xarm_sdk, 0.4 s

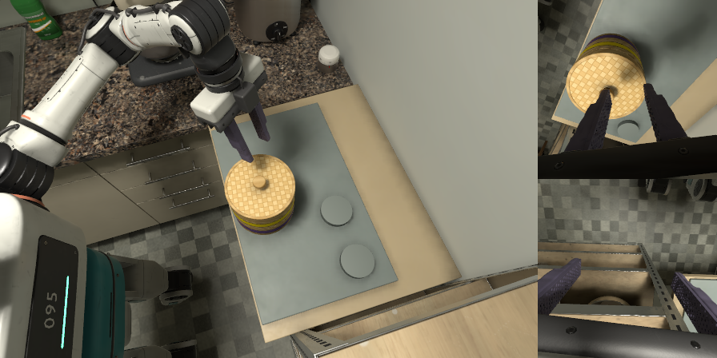R 358 -256 199, 0 0 -100, 0 100 0, 128. L 472 248 222, 18 -17 -97, 71 71 1, 46. Camera 459 -70 754, 4 41 -91, 98 -18 -3
right.set_servo_cartesian([357.8, -256.1, 198.6, 179.9, 0.0, 180.0])
right.set_gripper_position(850)
left.set_servo_cartesian([471.5, 247.5, 221.7, 179.7, 14.4, 134.9])
left.set_gripper_position(308)

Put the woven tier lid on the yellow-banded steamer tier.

right.set_servo_cartesian([357.8, -255.9, 198.8, 180.0, 0.0, 180.0])
left.set_servo_cartesian([474.8, 284.5, 232.1, 179.6, 13.9, 134.9])
